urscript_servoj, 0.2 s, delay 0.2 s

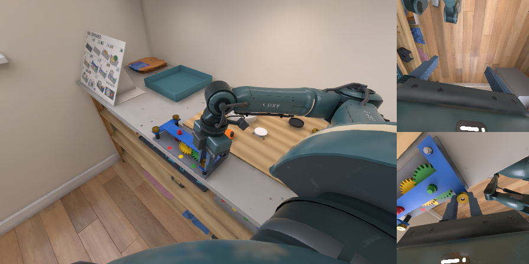R joints 59 72 -61 132 -94 88 154, 331 -244 64, 2 15 -99, -99 11 0, 25. L joints 111 76 -97 139 -77 95 -117, 289 269 150, 0 0 -100, 0 100 0, 110. Torso joints 341. Base. Head -36 42. Camera 97 -49 456, 60 -44 -67, -59 -81 0
servoj([1.0252, 1.2512, -1.0729, 2.3106, -1.6433, 1.5279, 2.6898]) # right
rq_move(197) # right
servoj([1.9347, 1.3349, -1.6879, 2.4283, -1.3360, 1.6612, -2.0423]) # left
rq_move(0) # left
set_torso([0.341])
set_base([0.000, 0.000, 0.0000])
set_head([-0.6288, 0.7299])

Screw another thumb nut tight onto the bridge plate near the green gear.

servoj([1.0252, 1.2527, -1.0725, 2.3105, -1.6429, 1.5275, 2.6885]) # right
rq_move(162) # right
